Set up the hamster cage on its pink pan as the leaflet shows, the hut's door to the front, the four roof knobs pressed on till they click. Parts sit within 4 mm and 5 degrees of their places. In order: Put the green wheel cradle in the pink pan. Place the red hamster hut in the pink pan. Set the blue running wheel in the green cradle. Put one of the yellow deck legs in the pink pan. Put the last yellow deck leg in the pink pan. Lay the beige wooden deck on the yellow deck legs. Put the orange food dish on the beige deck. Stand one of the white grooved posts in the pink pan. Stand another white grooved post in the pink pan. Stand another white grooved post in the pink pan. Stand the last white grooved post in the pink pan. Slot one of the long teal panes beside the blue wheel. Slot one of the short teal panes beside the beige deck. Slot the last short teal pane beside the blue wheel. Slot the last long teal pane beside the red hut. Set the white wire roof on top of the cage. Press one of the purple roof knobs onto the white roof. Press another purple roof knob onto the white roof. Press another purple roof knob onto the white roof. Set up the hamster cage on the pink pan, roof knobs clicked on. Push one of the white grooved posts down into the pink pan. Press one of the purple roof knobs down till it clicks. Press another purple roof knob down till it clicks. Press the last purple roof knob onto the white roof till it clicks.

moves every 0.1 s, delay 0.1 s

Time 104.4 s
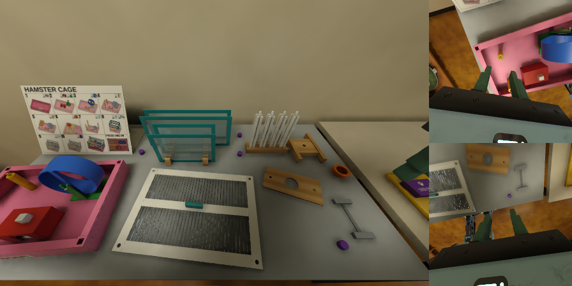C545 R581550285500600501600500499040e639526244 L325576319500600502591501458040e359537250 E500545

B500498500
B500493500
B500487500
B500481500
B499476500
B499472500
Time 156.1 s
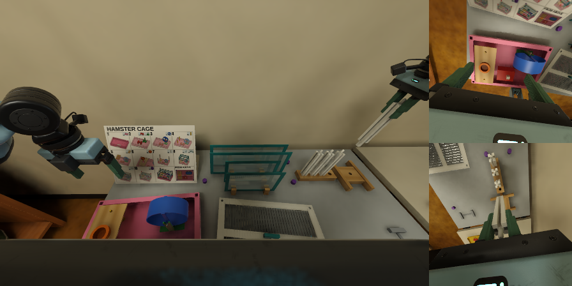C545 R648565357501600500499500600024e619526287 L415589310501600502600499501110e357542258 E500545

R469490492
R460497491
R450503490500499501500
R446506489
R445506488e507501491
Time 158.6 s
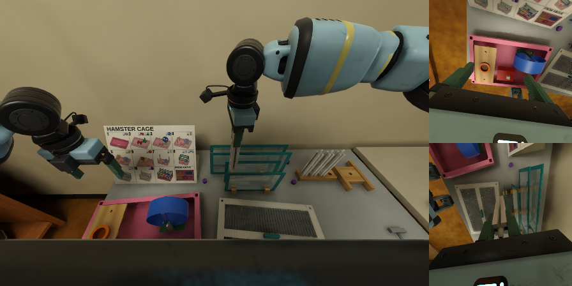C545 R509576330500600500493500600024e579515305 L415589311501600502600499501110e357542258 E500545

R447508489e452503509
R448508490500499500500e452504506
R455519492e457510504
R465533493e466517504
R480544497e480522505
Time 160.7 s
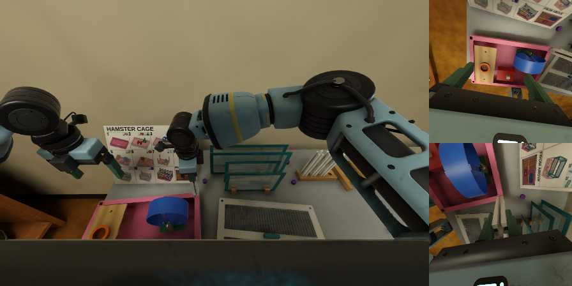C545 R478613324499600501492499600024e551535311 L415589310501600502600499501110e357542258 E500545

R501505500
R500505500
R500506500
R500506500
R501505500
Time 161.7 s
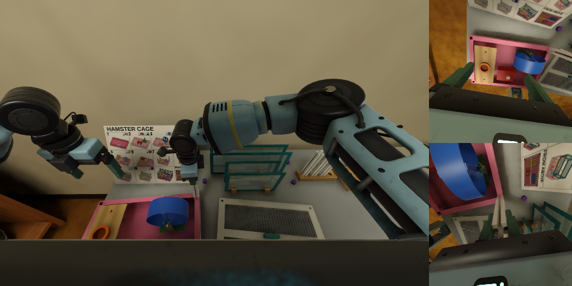C545 R478619324499600501492499600024e550538312 L415589310501600502600499501110e357542258 E500545

hold
hold
R500500500
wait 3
R500500500500500500516
hold
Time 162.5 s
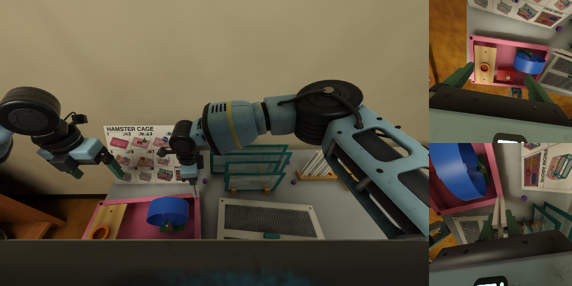C545 R478619324500600501492499600024e550538312 L415589310501600502600499501110e357542258 E500545

hold
hold
R500497500
R501489500
R501478499
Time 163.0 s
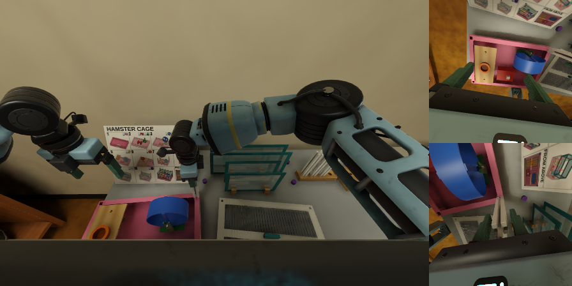C545 R478618324500600501492499600040e551537311 L415589310501600502600499501110e357542258 E500545

R501464499
R505458501500503500495e509474497
R518464504500509500500
R532477507500514500500
R543490510500515500500
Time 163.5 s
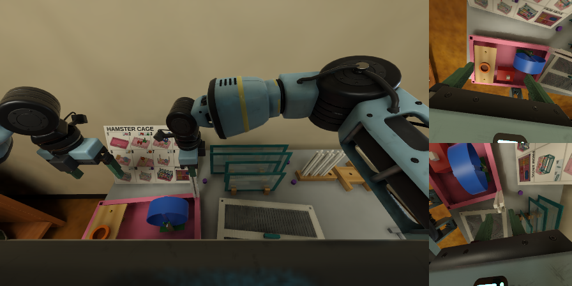C545 R484600325499600501501499600035e560526310 L415589310501600502600499501110e357542258 E500545

R550499511500515500500e543494496
R552502512500516499500e545495493
R551502512499516499500e543497491
R552503512499516500500e543499490
R552502512500515500500e543500487
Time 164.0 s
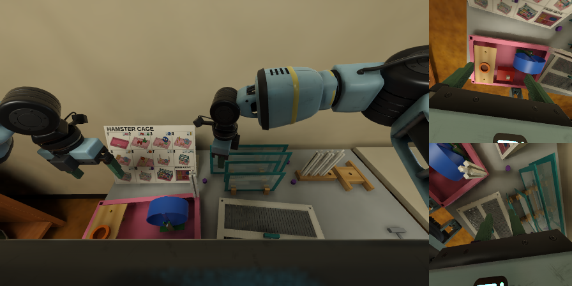C545 R511599331500600501530499595035e584524307 L415589310501600502600499501110e357542258 E500545

R552502511500515500500e540501485
R551501512500516500500
R552503511500515499500
R551502512500515499500
R551502512500516500500e530502481
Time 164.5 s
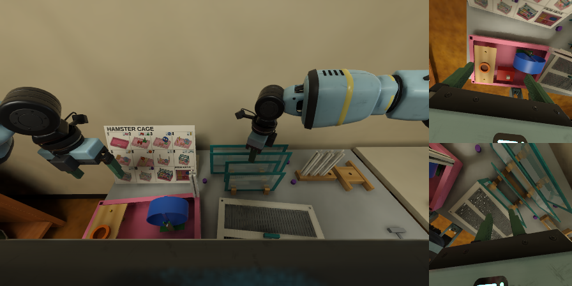C545 R540601338500600501557499582035e605526297 L415590310501600502600499501110e357542258 E500545

R552502512500516500500e528502481
R552501512500515500500e526504481
R551502512500515500500e523506482
R551501513500516500500e520505482
R552502512500515499500e517506484
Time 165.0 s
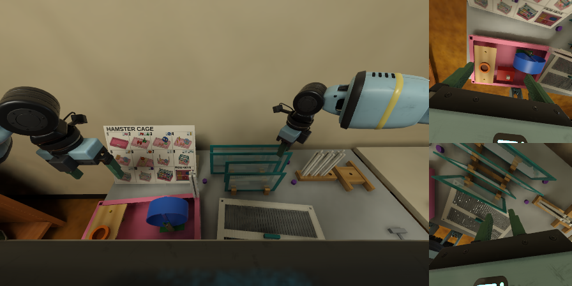C545 R568601344500600501579500562035e619528286 L415589310501600502600499501110e357542258 E500545

R552502512500515499500e515506485
R552503512500516500500e513506487
R551502512500516500500e511506489
R552502513500515499500e508506492
R551502513501515499500e506505493
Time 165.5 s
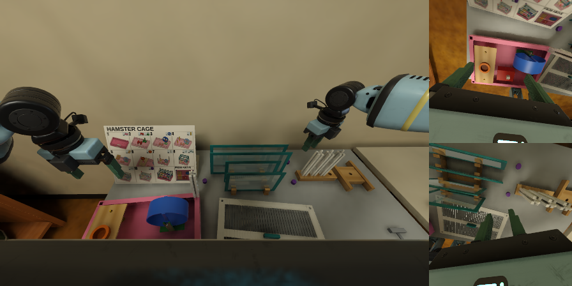C545 R597603350500600501593500536035e626532280 L415589310501600502600499501110e357542258 E500545

R551502512501516500500e504505496
R551502512500515500500e501506500
R547506511500515500500e498507504
R536512509500514500500
R523516506500511499500
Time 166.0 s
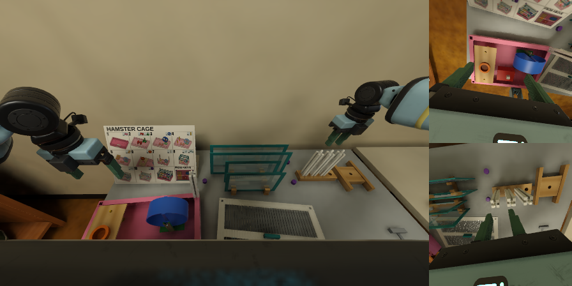C545 R624605356500600501600500508035e626535281 L415589310501600502600499501110e357542258 E500545

R510518502500506499500
R502513501
R500506500
hold
hold
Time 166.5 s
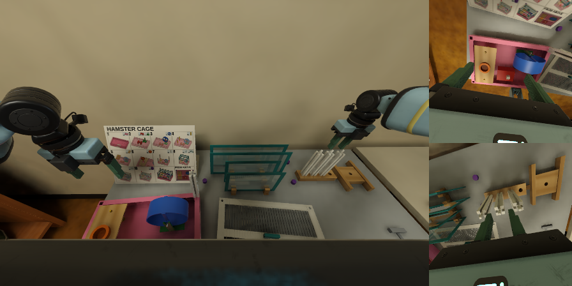C545 R628611357501600501600499500035e626538282 L415589310501600502600499501110e357542258 E500545

R499511499
R498524499
R499533500
R500535501
R500529500e495511506
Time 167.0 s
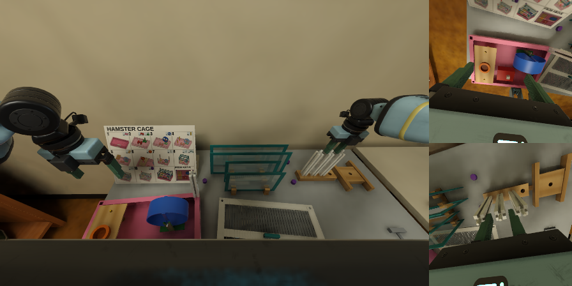C545 R628622357501600501600499500035e624544284 L415589310501600502600499501110e357542258 E500545

R500520500
R500509500
hold
hold
R501500500500500500465
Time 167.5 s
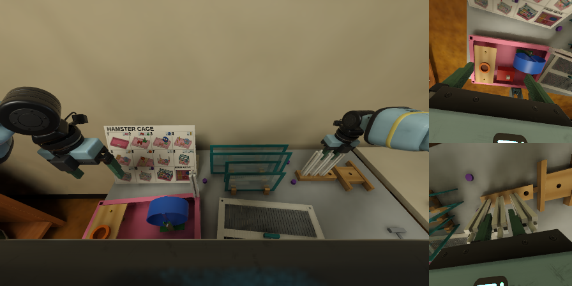C545 R628630357501600501600499500035e623546285 L415589310501600502600499501110e357542258 E500545

hold
R500500500
hold
hold
hold
R500491500
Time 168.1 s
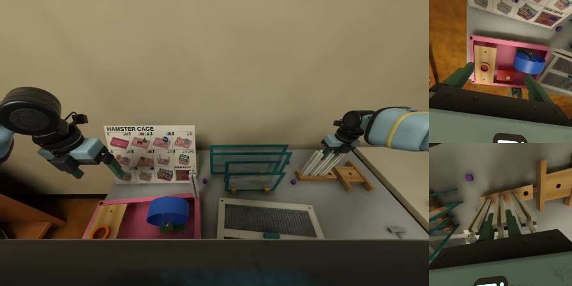C545 R628630357501600501600499500024e623546285 L415589310501600502600499501110e357542258 E500545

R500482499
R500471495
R500466487
R500477473
R500495462e524493463
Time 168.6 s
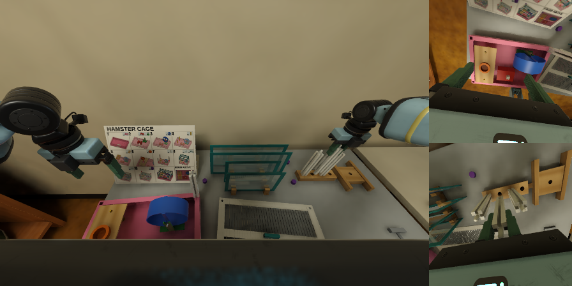C545 R628617351501600501600499500024e630540276 L415589310501600502600499501110e357542258 E500545

R501509469e517502473
R500514484e508508487
R500511495
hold
hold
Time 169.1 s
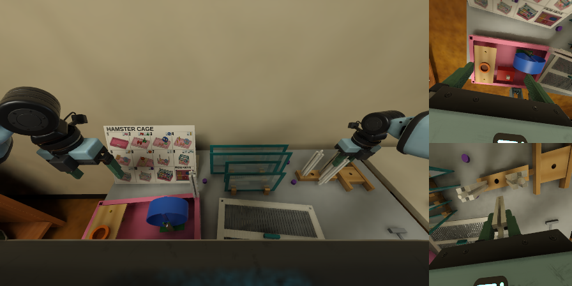C545 R628621342501600501600499500024e635541268 L415589310501600502600499501110e357542257 E500545

hold
hold
B495503500
B485509500
B475516500
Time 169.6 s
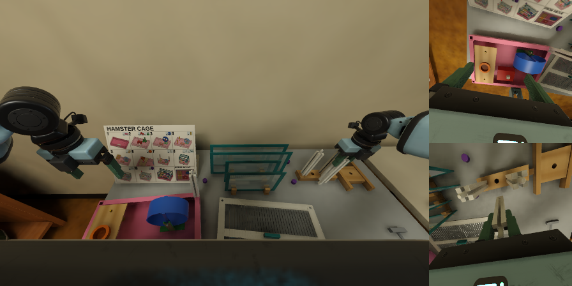C545 R628622341500600500600500500024e634541267 L415589310501600501600499501110e356542256 E500545

B465522500
B457527500
B452530500
B448532500
B446533500
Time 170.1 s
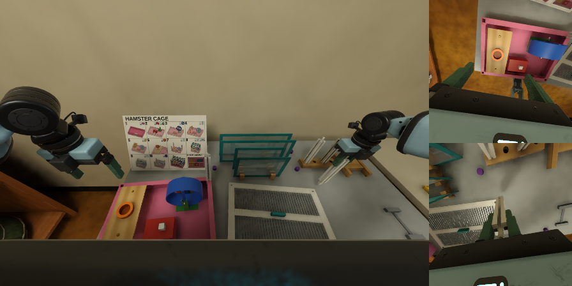C545 R628621342501600501600499500024e635541268 L415589310501600502600499501110e357542257 E500545

B446534500
B448532500
B453529500
B459526500
B467521500
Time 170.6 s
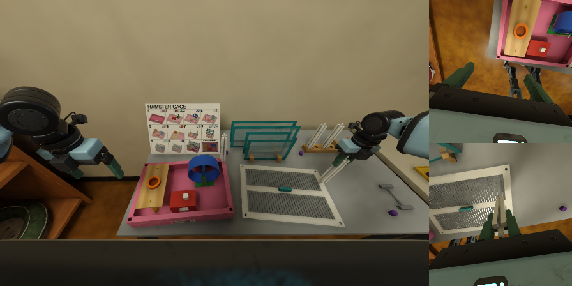C545 R629621342501600501600499500024e635542269 L416589310501600502600499501110e357542258 E500545

B476515500
B486509500
hold
B498504500
B497510500
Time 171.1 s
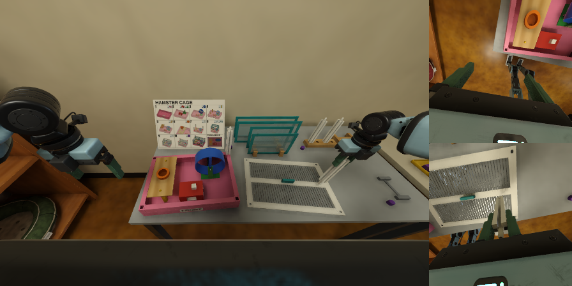C545 R628621342500600501600500500024e634541268 L415589310501600502600499501110e357542257 E500545

B494518500
B491524501
B489529501
B489532501
B488533500
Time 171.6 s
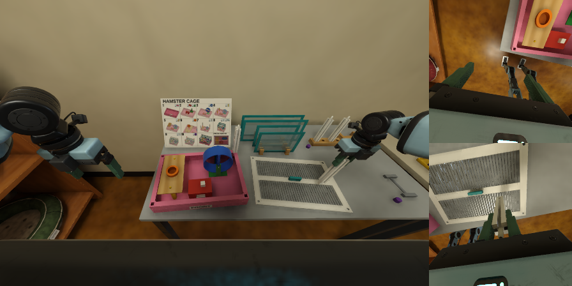C545 R628621342501600501600499500024e635541269 L415589310501600502600499501110e357542258 E500545

B488534500
B489533500
B489530501
B490526501
B492522501
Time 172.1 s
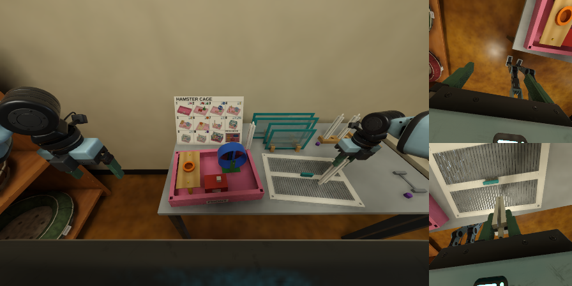C545 R629621342501600501600499500024e635541269 L416589310502600502600498501110e358542258 E500545

B495516500
B497510500
R501501501
hold
hold
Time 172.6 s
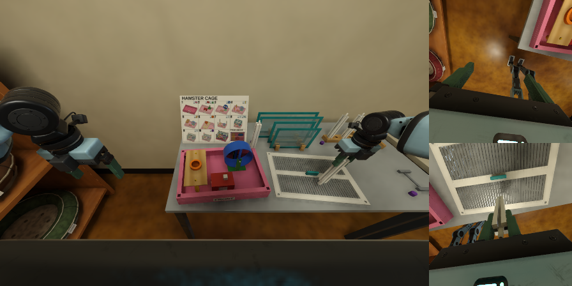C545 R628621342501600501600499500024e635541269 L415589310501600502600499501110e357542258 E500545

hold
hold
R496490500
R490483499
R475483497
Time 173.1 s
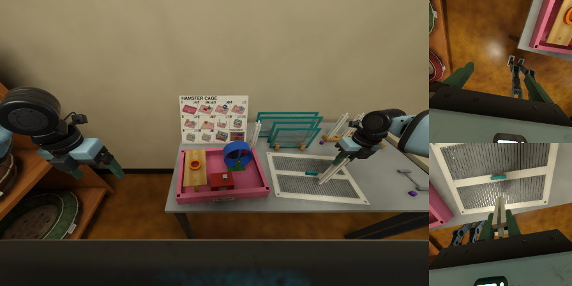C545 R626617342501600501600499500024e635540268 L415589310501600502600499501110e357542258 E500545

R460487495500499500500
R451489494
R448491494e494491510
R448491494e491490514
R449491493499499500500e490492515
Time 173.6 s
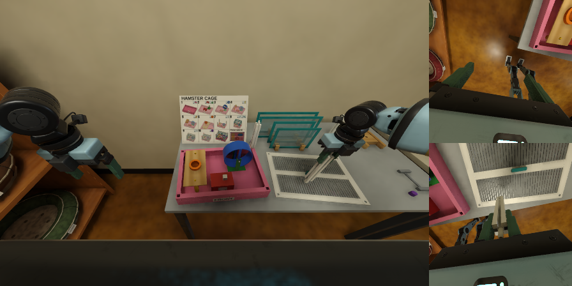C545 R601611339501600501600499501024e633536271 L415589310501600502600499501110e357542258 E500545

R449491494e488492517
R448493494500499501500e486492519
R448491494500499501500e484492520
R449491494e481491522
R449492494500499500500e478491524
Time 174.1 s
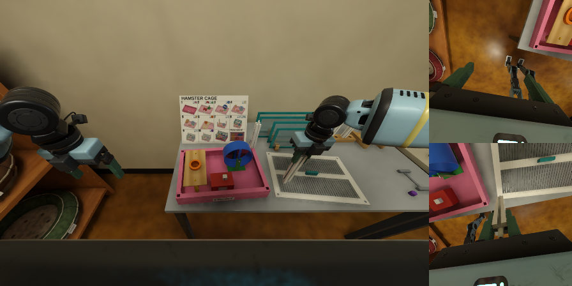C545 R572607336501600501600499502024e624532282 L415589310501600502600499501110e357542258 E500545

R448492494500499500500e475491525
R448491494e472491524
R448490494500499500500e470491524
R449491494e468492523
R449493494e466494522
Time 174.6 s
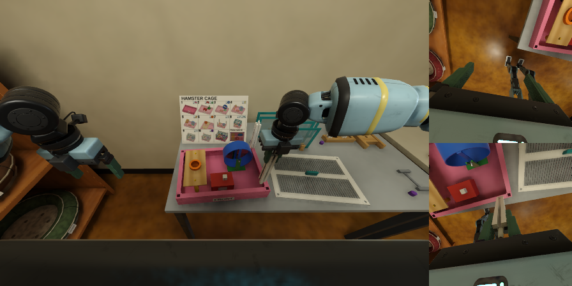C545 R544602332501600501600499504024e608527296 L415589310501600502600499501110e357542258 E500545

R449490495500499501500e463491520
R449492493
R449492494500499500500
R448490495
R449492494e456495512
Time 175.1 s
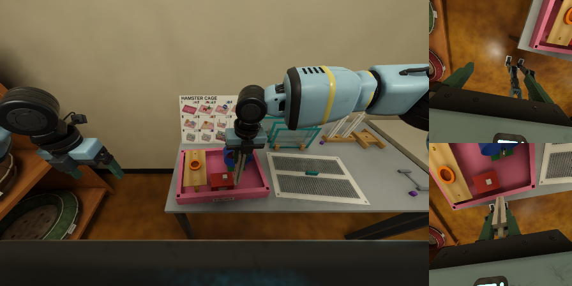C545 R515597329501600501600499505024e586524306 L415589310501600502600499501110e357542258 E500545

R448492494500499501500e454494509
R448491494
R448492494500499500500
R449492495
R449492494
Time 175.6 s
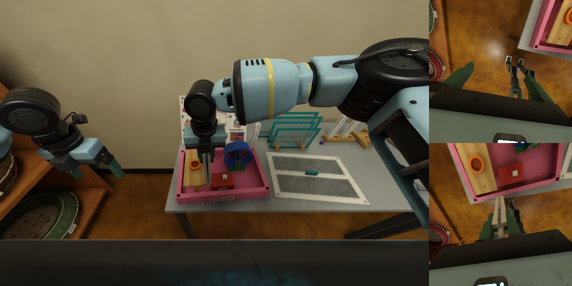C545 R486593326501600501600499507024e560523309 L415589310501600502600499501110e357542258 E500545

R448495494501499501500e451500496
R450500494e451503493
R456514495e456513493
R464528496e463521494
R478536498500499500500e476524498
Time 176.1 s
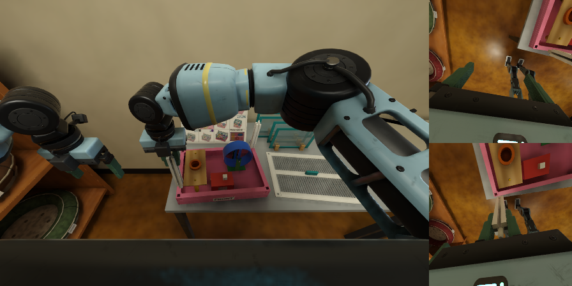C545 R461598324501600501600499508024e535529307 L415590310501600502600499501110e357542258 E500545

R490534500e488520500
R498526501
R500516501
R500509500
hold
